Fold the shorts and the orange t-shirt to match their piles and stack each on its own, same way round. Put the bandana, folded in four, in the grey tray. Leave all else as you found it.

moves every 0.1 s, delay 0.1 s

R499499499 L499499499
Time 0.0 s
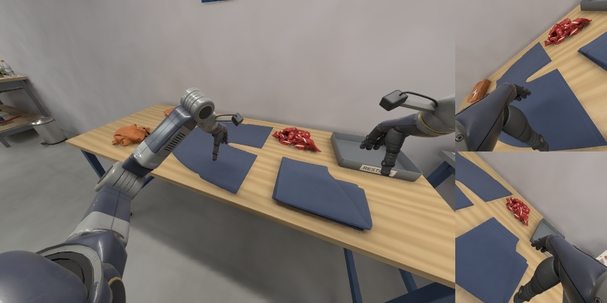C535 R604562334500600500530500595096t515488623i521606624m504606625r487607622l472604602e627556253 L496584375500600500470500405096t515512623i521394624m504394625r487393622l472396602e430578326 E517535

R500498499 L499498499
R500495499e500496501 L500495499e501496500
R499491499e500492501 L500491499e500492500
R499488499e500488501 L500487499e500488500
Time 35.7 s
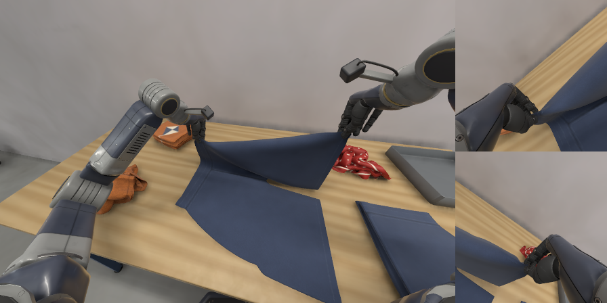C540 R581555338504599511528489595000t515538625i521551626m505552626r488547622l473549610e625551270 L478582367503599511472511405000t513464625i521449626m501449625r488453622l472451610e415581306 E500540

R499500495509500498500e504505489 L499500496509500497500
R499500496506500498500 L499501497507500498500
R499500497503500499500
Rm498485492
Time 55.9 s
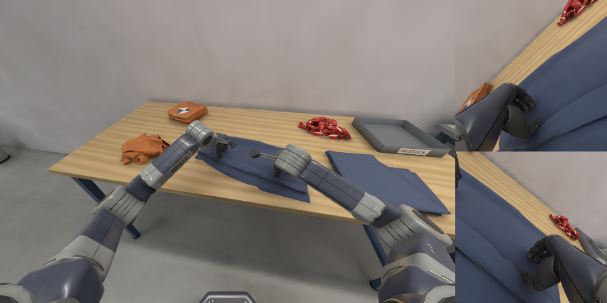C540 R554614356505599513536486592027t515526624i521567625m504568625r488568622l473570609e607592289 L497614384505599513465514408026t515474624i521433625m504433625r488432622l473430609e430596306 E500540

R495500489e500499501 L494500489
R496499490e500499501 L495500491
R497499493 L497499494
R498499496 L498499496
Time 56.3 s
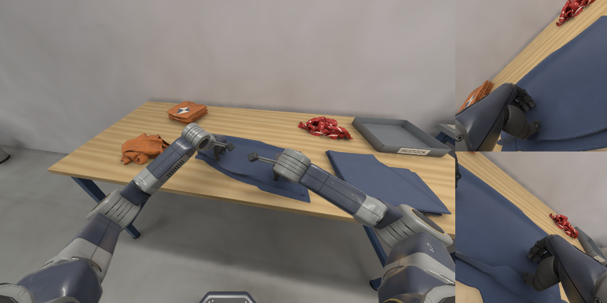C540 R552614352505599513536486592027t515526624i521567625m504568625r488568622l473570609e608592289 L495614380505599513465514408026t515474624i521433625m504433625r488432622l473430609e427598304 E500540

hold
R499500499 L500500499
hold
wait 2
R499499496 L498499497
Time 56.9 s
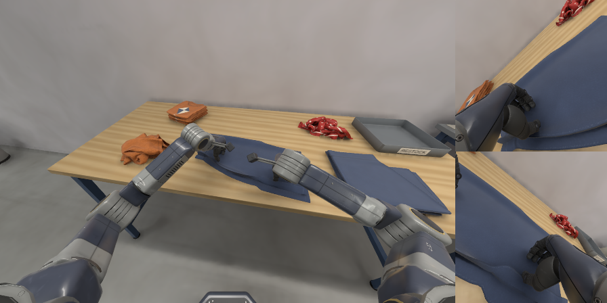C540 R551614352505599513536486592027t515526624i521567625m504568625r488568622l473570609e607592289 L495614379505599513465514408026t515474624i521433625m504433625r488432622l473430609e426599304 E500540

R498499493 L496499495
R497499489 L494499493
R496499487 L493499491
R496500486t500500501 L493500490
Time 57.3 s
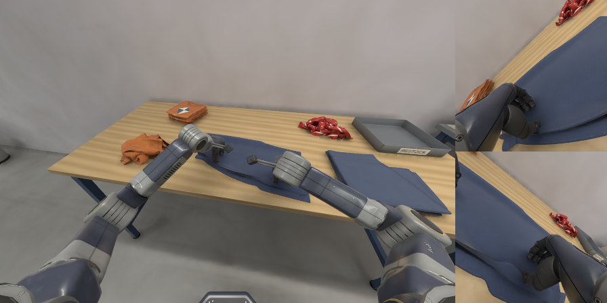C540 R551614348505599513536486592026t515527624i521567625m504568625r488568622l473570609e607592289 L493614377505599513465514408026t515474624i521433625m504433625r488432622l473430609e425600303 E500540

R496500486 L493500490
R496500487t500499501 L493499491
R496500487 L493499490
R496500486t499497500e500499500 L493499489
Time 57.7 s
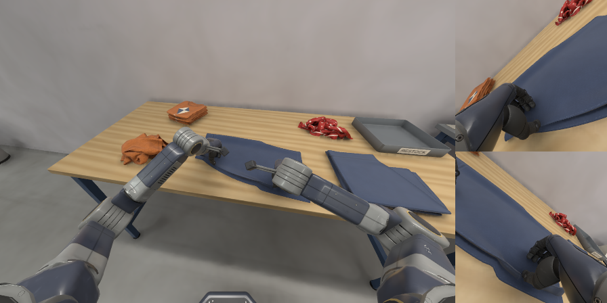C540 R549614343505599513536486592024t515528625i521567625m504568625r488568622l473570609e607594288 L490614374505599513465514408026t515474624i521433625m504433625r488432622l473430609e423602300 E500540

R497500487 L493499490
R498499487 L494500490
R497499487 L494500489
R497497488t500501500 L494497489e493500496
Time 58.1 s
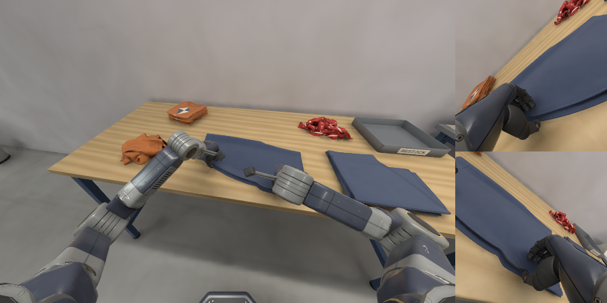C540 R548614337505599513536486592027t515526624i521567625m504568625r488568622l473570609e607594288 L488615369505599513465514408026t515474624i521433625m504433625r488432622l473430609e420604297 E500540

R497496488 L495496489
R498496490e500496503 L496495491
R498496493e502491504 L497496493
L498497496
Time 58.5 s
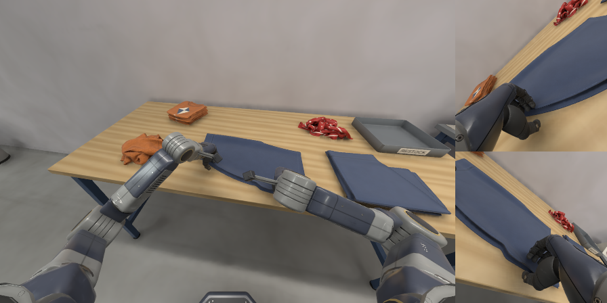C540 R547613333505599513536486592026t515526624i521567625m504568625r488568622l473570609e607594289 L486613365505599513465514408026t515474624i521433625m504433625r488432622l473430609e418604295 E500540

hold
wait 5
L501500499
hold
hold
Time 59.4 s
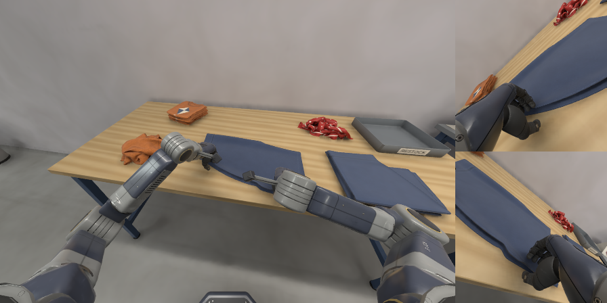C540 R547613333505599513536486592026t515527624i521567625m504568625r488568622l473570609e607592289 L486613365505599513465514408026t515474624i521433625m504433625r488432622l473430609e417604295 E500540

hold
R500498499 L499498499
R500493499e500493501 L499493499e500493501
R500486499e500486501 L500486499e500486501
R500480499e499481501 L500480499e500481501
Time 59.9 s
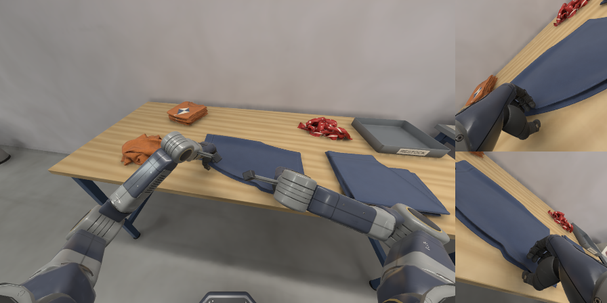C540 R547612333505599513536486592026t515527624i521567625m504568625r488568622l473570609e607593289 L486612365505599513465514408026t515474624i521433625m504433625r488432622l473430610e417605295 E500540

R500475499e499479502 L500475499e501478502
R499475499e499479502 L500475499e501477502
R499479499e499480501 L500478499e500479501
R500481499e500481500 L499480499e500481500
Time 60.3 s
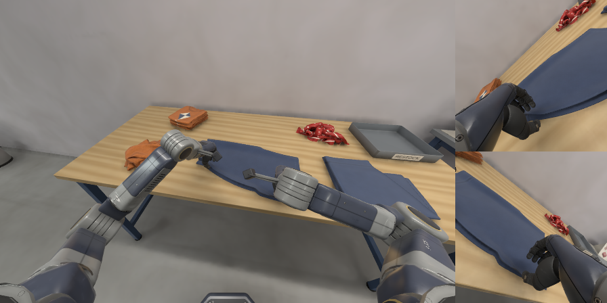C540 R547610333505599513536486592026t515527624i521567625m504568625r488568622l473570609e607593290 L486611365505599513465514408026t515474624i521433625m504433625r488432622l473430609e417604296 E500540

R500481499e500481499 L499481500e500482500
R500481499e500481499 L500481499e500481500
R500480499e500481500 L500481499e500480500
R500480499e500480500 L500480499e500481500
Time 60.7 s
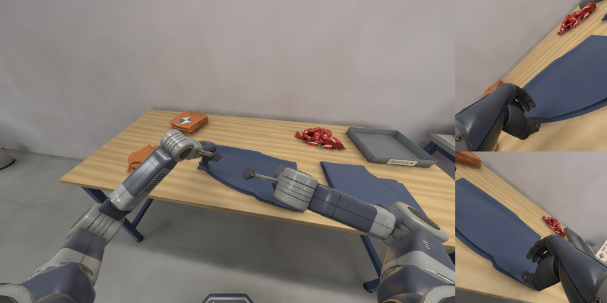C540 R547611333505599513536486592026t515527624i521567625m504568625r488568622l473570609e607593290 L486611365505599513465514408026t515474624i521433625m504433625r488432622l473430609e417604296 E500540

R500481499e500480500 L499480499e501481500
R500481499e500481500 L500481499e501481500
R500480499e499481500 L500480499e500481500
R499480499e499481500 L500480499e500480500
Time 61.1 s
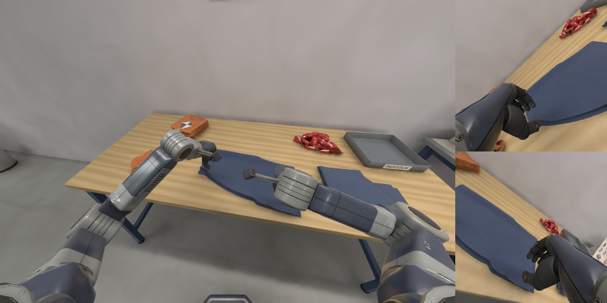C540 R547611333505599513536486592026t515527624i521567625m504568625r488568622l473570609e607592290 L486611365505599513465514408026t515474624i521433625m504433625r488432622l473430609e417604296 E500540

R499483498e500481499 L500482499e500481499
R500489498e501485497 L499489499e500486497
R500495499
L500499499
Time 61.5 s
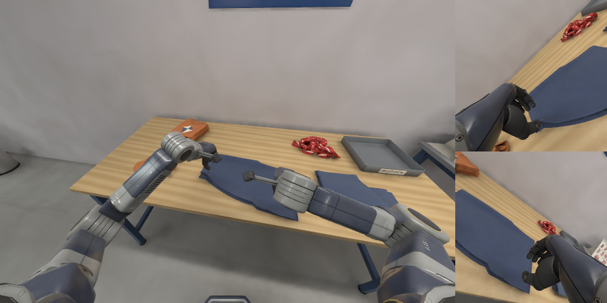C540 R547613333505599513536486592026t515527624i521567625m504568625r488568622l473570609e607593289 L486613365505599513465514408026t515474624i521433625m504433625r488432622l473430609e417604295 E500540

hold
hold
hold
B500500499
B502503492
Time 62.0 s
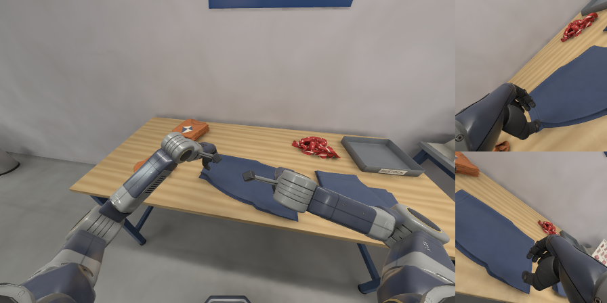C540 R547612333505599513536486592026t515527624i521567625m504568625r488568622l473570609e607592289 L486613365505599513465514408026t515474624i521433625m504433625r488432622l473430609e417604295 E500540

B505507480
B509511467
B512515455
B515519444
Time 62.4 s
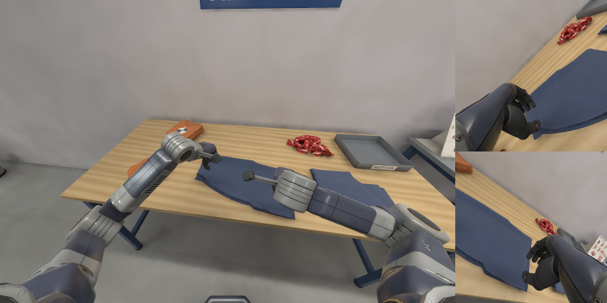C540 R547612333505599513536486592026t515527624i521567625m504568625r488568622l473570609e607592290 L486612365505599513465514408026t515474624i521433625m504433625r488432622l473430609e417604296 E500540

B517522435
B519523430
B520524427
B520525425
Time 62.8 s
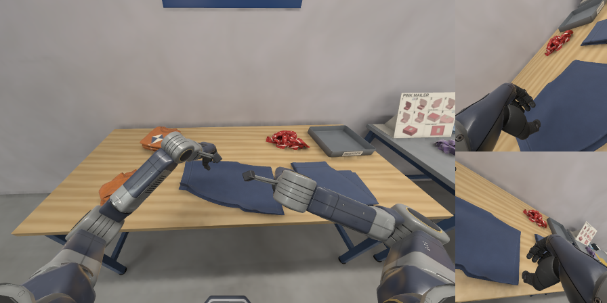C540 R547612333505599513536486592026t515527624i521567625m504568625r488568622l473570609e607592290 L486613365505599513465514408026t515474624i521433625m504433625r488432622l473430609e417604295 E500540

B520524426
B519522431
B517520438
B514518446
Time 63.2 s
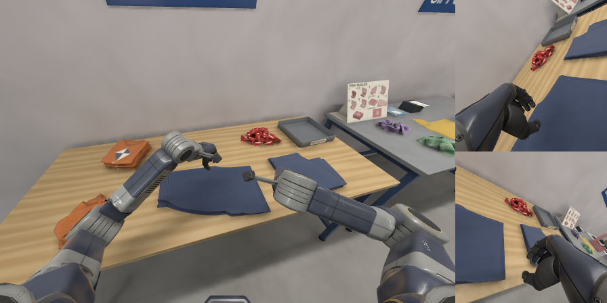C540 R547612333505599513536486592026t515527624i521567625m504568625r488568622l473570609e607592289 L486613365505599513465514408026t515474624i521433625m504433625r488432622l473430609e418604295 E500540

B511515456
B508511469
B505506482
hold
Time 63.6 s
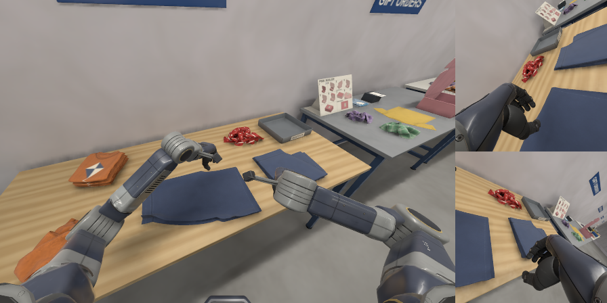C540 R547612332505599513536486592026t515527624i521567625m504568625r488568622l473570609e607592289 L486613365505599513465514408026t515474624i521433625m504433625r488432622l473430609e417604295 E500540

hold
hold
hold
hold
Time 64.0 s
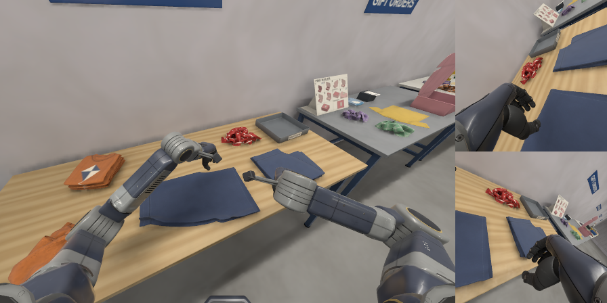C540 R547612333505599513536486592026t515527624i521567625m504568625r488568622l473570609e607592289 L486612365505599513465514408026t515474624i521433625m504433625r488432622l473430609e417604295 E500540

hold
E510510
E526526
E537537
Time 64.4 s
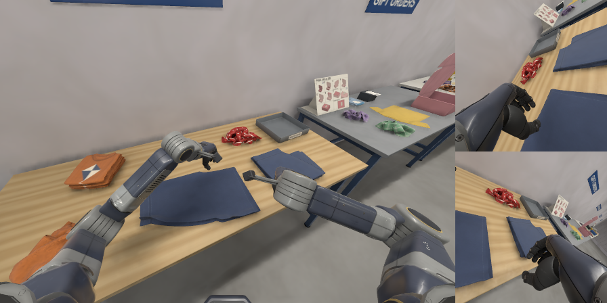C541 R547612332505599513536486592026t515527624i521567625m504568625r488568622l473570609e608592289 L487612365505599513464514408026t515474624i521433625m504433625r488432622l473430609e418604296 E501541

E532532
hold
hold
hold
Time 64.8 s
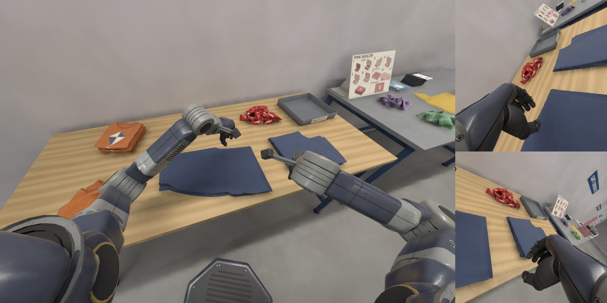C548 R560610327507599512548486587026t515527624i521567625m504568625r488568622l473570609e614590276 L504610368507599512452514413026t515474624i521433625m504433625r488432622l473430609e427601308 E508548

hold
hold
hold
R498499500500496500500t500497500i500503501m500503501r500503500l500503500 L503499501t500503500i500497500m500497500r500497500l500496500
R496500501499492500500t500493500i500507501m500506501r500507500l500507500 L506500504t500506500i500493500m500493500r500493500l500493500
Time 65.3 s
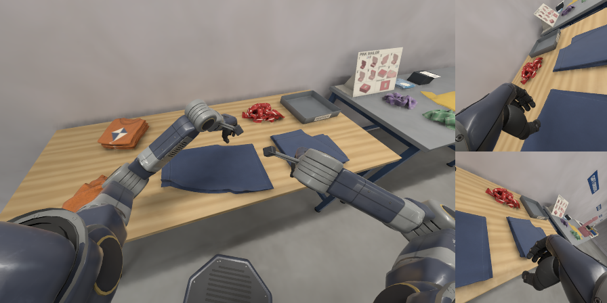C549 R561610327507599512548486587026t515526624i521567625m504568625r488568622l473570609e615589275 L506610368507599512451514414027t515474624i521433625m504432625r488432622l473430609e428601309 E509549

R495500502499487500500i500506500m500506500 L510500508499500501500t500506500m500494500
R494501503499483499500 L512501509
R494502503499482499500 L513502510499500501500
R493504503498482500500e509498485 L513503510499500501500
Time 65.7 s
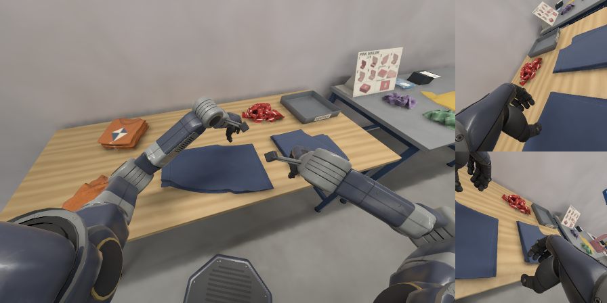C549 R559610328505599512529487595039t515520624i521574625m504574625r488575622l473576609e617589271 L510610372506599511451512414039t515480624i521426625m504426625r488425622l472424610e431599312 E509549

R493505503498482500500e509498485 L513504509499500500500
R493505503499482500500e507499485 L512505509499500500500
R493506502499482500500 L511506509499500501500
R494507502498482500500 L511506509499500501500
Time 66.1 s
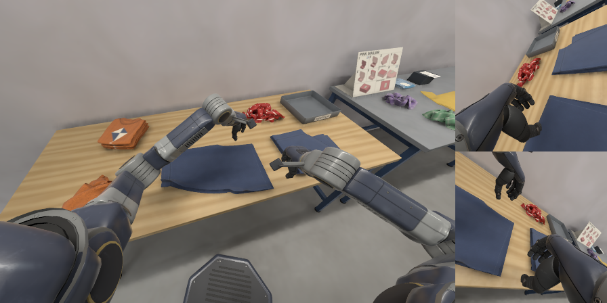C549 R556613330503599510502490599039t515520624i521574625m504574625r488575622l473576609e621589265 L516613376505600508451510413040t515480624i521426625m504426625r488425622l472424610e436597315 E509549

R494508503498482500500 L510508508499500500500
R494508503499482500500 L510509508499500500500
R494509502499482500500 L510510508499500501500
R494510502499482500500 L509510508499500501500
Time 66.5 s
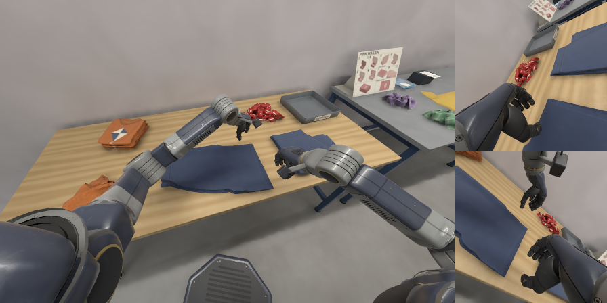C549 R553617331501600508474493596039t515520624i521574625m504574625r488575622l473576609e622589260 L521617380503600506451507413040t515480624i521426625m504426625r488425622l472424610e441596317 E509549

R494512502498481499500e503496498 L509510507499500500500
R494512502498482499500e503496500 L509511507499500500500
R494512502499482500500e501497501 L508512507499500501500
R494513502499482500500e499500502 L508513506499500501500
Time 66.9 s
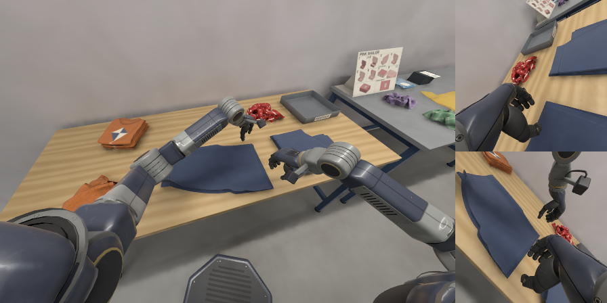C549 R551622333500600505449496586039t515520624i521574625m504574625r488575622l473576609e623588259 L525622384502600504451505413040t515480624i521426625m504426625r488425622l472424610e446594318 E509549

R495514502498482500500e498501505 L507514506499500501500
R494514501498482500500e497501507 L507515506
R494515501499482499500 L507515506499500500500
R494516501499482499500 L507515505
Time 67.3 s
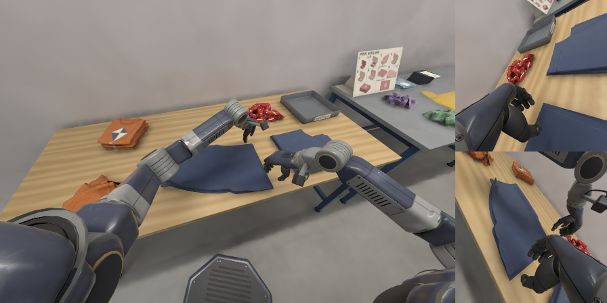C549 R548628334499600502427498569039t515520624i521574625m504574625r488575622l473576609e623588260 L528628387501600502450502413040t515480624i521426625m504426625r488425622l472424610e451594319 E509549

R495517501498483500500 L507516505499500501500
R495518501499486500500 L506518505499500501500
R495524501500492500500 L505523505
R495529501500497500500e493511503 L504529504
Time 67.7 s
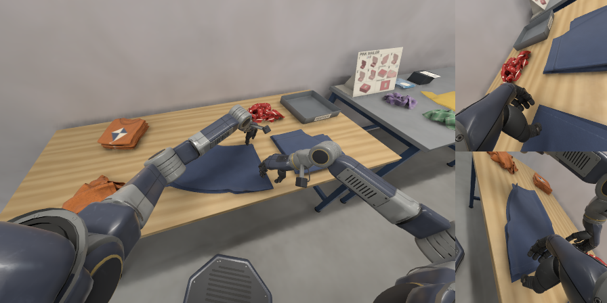C549 R546636334499600500414499550039t515520624i521574625m504574625r488575622l473576609e620590264 L531636390500600500450500413040t515480624i521426625m504426625r488425622l472424610e456594319 E509549

R496526500 L503527502
R498519500 L502519501
R499510499 L501510500
R499503499
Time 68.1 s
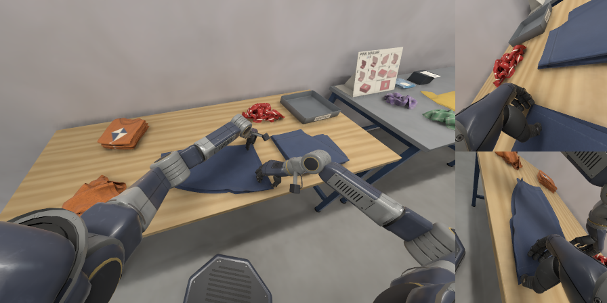C549 R545647335499600500413500549039t515520624i521574625m504574625r488575622l473576609e618595264 L533647391500600500450500413040t515480624i521426625m504426625r488425622l472424610e460597317 E509549

L499499499
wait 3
R499500499 L499500499
L499501499
R499501499 L499503499
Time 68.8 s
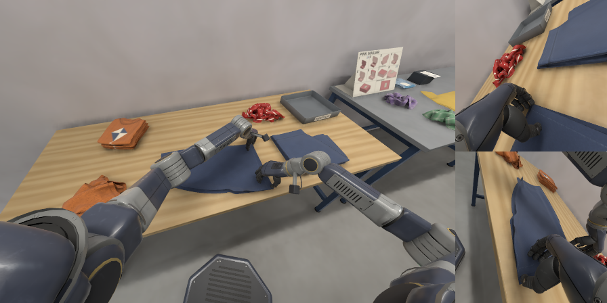C549 R545647335499600500413499549039t515520624i521574625m504574625r488575622l473576609e617595264 L533647391500600500450500413040t515480624i521426625m504426625r488425622l472424610e460597317 E509549

R499501499 L499503499
R499501499 L499503499
L499503499
R500501499 L499504499i500500501
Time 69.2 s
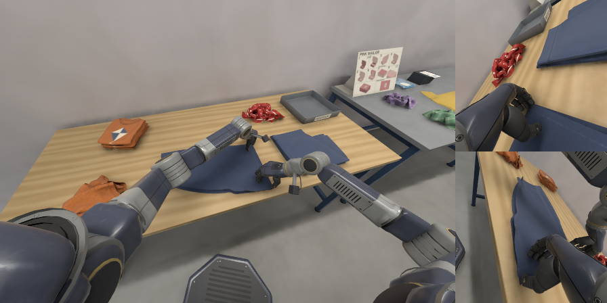C549 R545648335499600500413499549039t515520624i521574625m504574625r488575622l473576609e617596264 L533648391500600500450500413040t515480624i521426625m504426625r488425622l472424610e460597317 E509549

hold
hold
R499501500
hold
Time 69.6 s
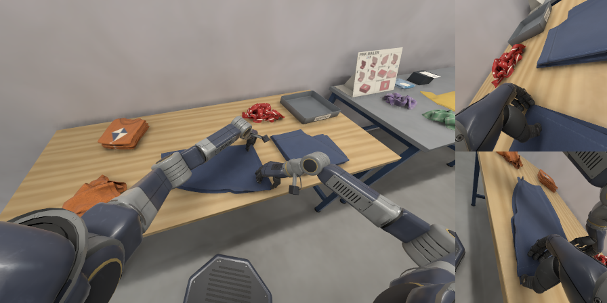C549 R545648335499600500413499549040t515520624i521574625m504574625r488575622l473576609e617596264 L533649392500600500450500413040t515481624i521427626m504426625r488425622l472424610e461597317 E509549

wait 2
Rt500506500i500496500m500496500r500494500l500494500 L498503498t500495500i500506500m500505500r500506500l500504500
R498501500
R498501501t500506500i500495500m500496500r500494500l500495500 L497504497i500507499m500505500r500506500l500504500
R498501501t500505500i500495500m500495500r500494500l500495500 L497504497t500495500i500507499m500505500r500506500l500504500
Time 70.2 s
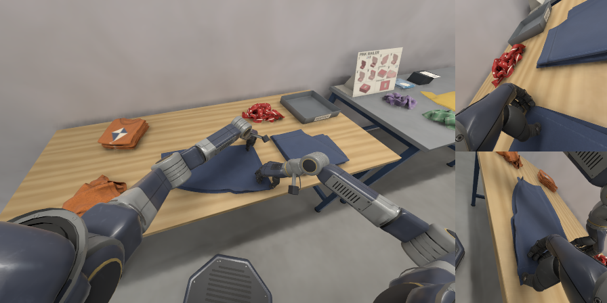C549 R545648335499600500413499549032t515525625i521571625m504571625r488569622l473571609e617596264 L533649391500600500450500413034t515479624i521431626m504430625r488431622l472427610e461597317 E509549

R498501500t500505500i500495500r500494500l500495500 L497503497i500506500m500505500r500506500l500505500
R498501500t500505500i500495500m500495500r500494500l500495500 L497504497t500496500m500505500r500506500l500505500
R498502501t500505500i500495500m500495500r500494500l500495500 L497504497t500495500i500505500m500505500r500506500l500505500
R498502501t500505500i500494500m500495500r500494500l500495500 L497504496t500495500i500506500m500505500r500506500l500506500
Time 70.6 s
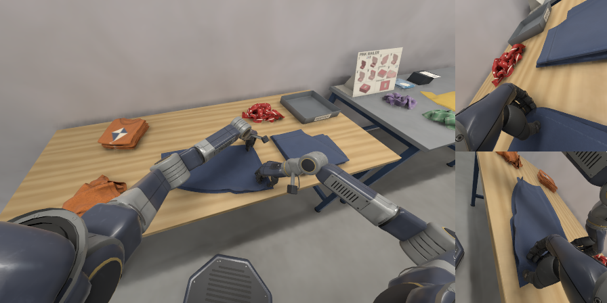C549 R544648336499600500413499549022t515530625i521566626m504567625r488562622l472565609e617596265 L533649390500600501450500413024t515476624i521437626m504436625r488438622l472433610e460598317 E509549

R498502500t500505500i500494500m500495500r500494500l500495500 Lt500495500i500506500m500505500r500506500l500506500
R499503500t500505500i500494500m500495500r500494500l500495500 L497504497t500494500i500507500m500505500r500506500l500506500
R499503500t500506500i500493500m500495500r500494499l500495500 L497504497t501494500i500507499m500505500r500506500l500506500
R499503500t500506499i500492499m500495500r500494499l500495500 L497504497t501493500i500508499m500506500r500506499l500506500
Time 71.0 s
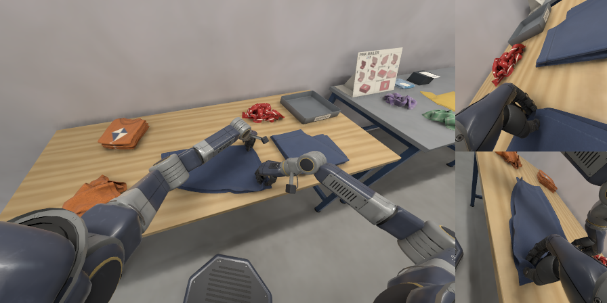C549 R543648337499600501413499550011t515535625i521561626m504562625r488554622l472559609e616596266 L532648390500600501450501413014t515471625i521443626m504442626r488446622l472441610e459599316 E509549

R499503500t500506500i500491499m500495500r500494500l500495500 L497504497t500493500i500507499m500506500r500506499l501506500
R499503500t500506500i500497499m500494500l500495500 L497504497t500492500i500506499m500506500l501506500
R499503500t500506500m500494500r500497500l500495500 L497504497t500491499i500505498m500507499r500503500l500506499
R499503500t500507499m500493499l501496500 L497504497t501488497i499506498m500504498
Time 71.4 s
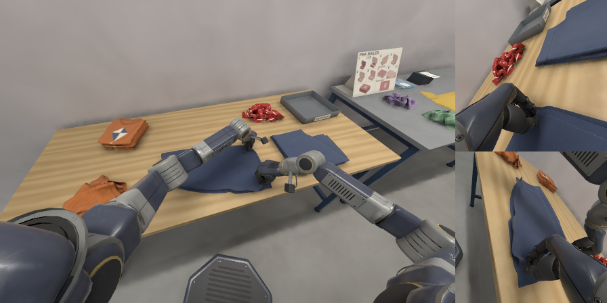C549 R542648337499600501413499550002t515539626i521556626m504557626r487548622l472552609e616596267 L532648389500600501450501413002t515467626i521450625m504448627r487452621l473448610e458599316 E509549

R499503500t501511496i499493498m500496498r500501500l501499500 Lt503473489i498514494m501509495
Rt503526488i499484494m501492495r500501500 L498503498t505460479i497522489m502512493
Rt505540478i498477490m501489494 Lt506458476i497524487m502512493
R500502499t506544474i498476488m501487493 Lt506458476
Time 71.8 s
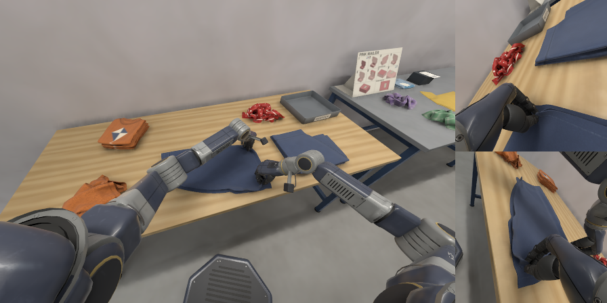C549 R542648337499600501413499549000t515540625i522555626m504556625r487548622l473550609e616596267 L531648388500600501450500413000t515463625i522451625m504452625r488453621l472451609e457600316 E509549

hold
hold
Rm500487494
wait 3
R499499499 L498499499
R498495499 L497496499
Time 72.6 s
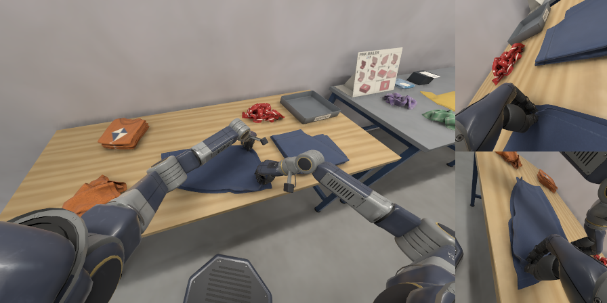C549 R542648337499600500413499549000t514541625i520555626m504555625r487548622l473550609e616596267 L531649388500600501450500413000t515462624i521450626m502452625r488453621l472451609e457600316 E509549

R496491499 L495491499
R494487498 L494487498
R493485497 L493485497
R492485497 L492486497
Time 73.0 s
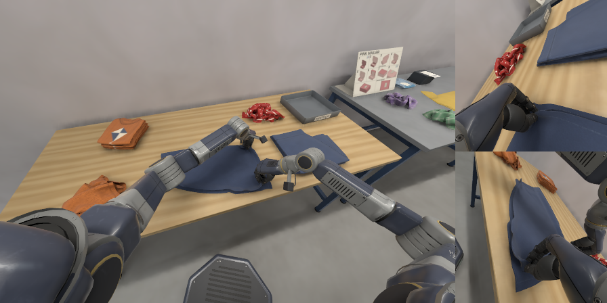C549 R541645336499600500413500550000t514541625i520554625m504555625r487548622l473550609e616595267 L530645387500600500450500413000t514460624i521449626m502453625r487453621l472451609e455600315 E509549

R491487497 L491486498
R491488496 L491487498
R490488496 L490488498
R490489496 L490488497
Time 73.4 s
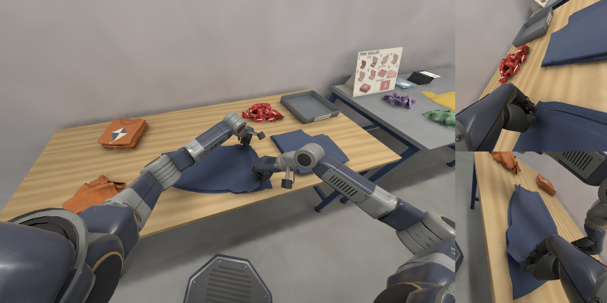C549 R537639335500600500413499549000t514541625i520555625m504555625r487548622l473550609e616593270 L526640387500600500451500413000t514460624i521449626m502453625r488453621l472451609e452599316 E509549

R491491496 L490490498
R494493496 L493493498
R496496498e500495504 L496497499
hold
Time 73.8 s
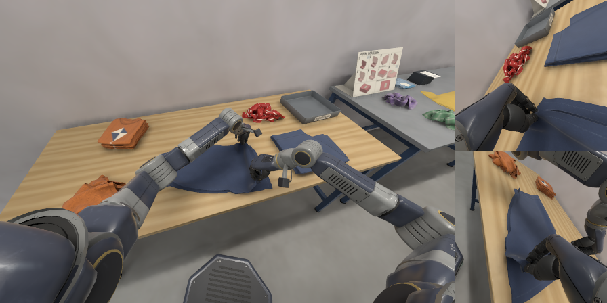C549 R534635334500600500413500549000t515541625i520555625m504555625r487548622l473550609e615591272 L523636386500600501450500413000t515460624i521449626m502453625r488453621l472451609e449599315 E509549

R500500499
hold
hold
hold
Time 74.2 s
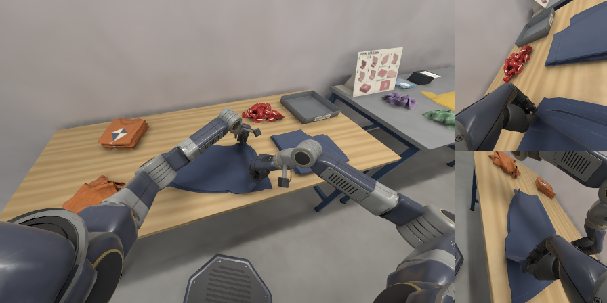C549 R534635334500600500413500549000t515541625i520555626m504555625r487548622l473550609e616590272 L523636386500600500450500413000t515460624i521449626m502453625r488453621l472451609e448599315 E509549

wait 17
R495495498 L494494498
R489489497 L489489497
R483483495500500499500 L483484497
R479480494 L477480496
